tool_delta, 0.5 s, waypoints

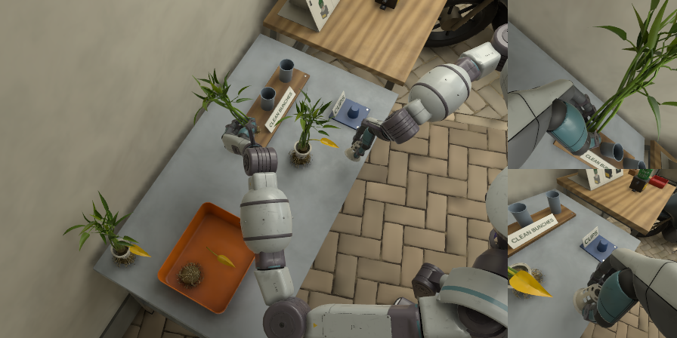R 381 1488 814, -33 90 -27, 17 34 93, 34, tips 22 29 153, 31 85 155, 6 83 154. L -5 1385 846, 29 40 87, 85 -52 -5, 20, tips 21 -36 153, 33 -77 154, 8 -76 154. Base. Camera 1598, 1 90 44, 100 -2 0

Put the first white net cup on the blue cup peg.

R533691440469466481486t502527493i499482495m501493497 L518487565503490571485t505471490i498517494m500513494 B500500500
